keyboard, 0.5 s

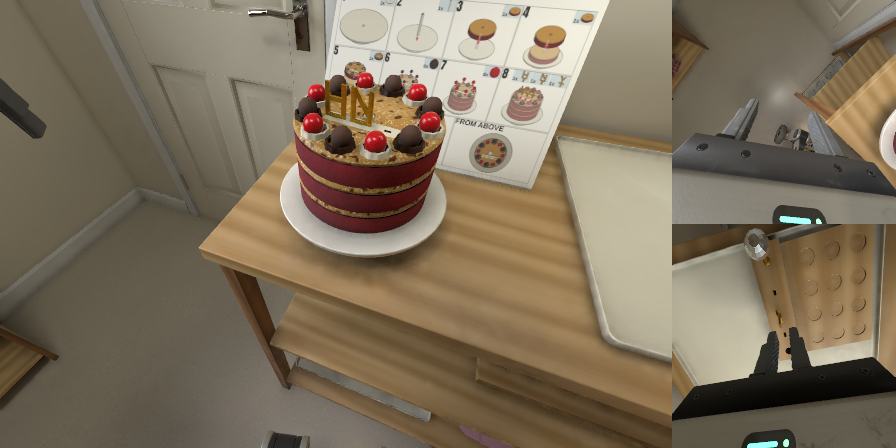R 669 248 200, 15 99 -6, -33 0 -94, 16. L -380 173 299, -4 97 26, 99 0 15, 68. Base. Camera 356, 0 74 67, 100 0 0

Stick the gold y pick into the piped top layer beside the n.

R> d15 f7 s3
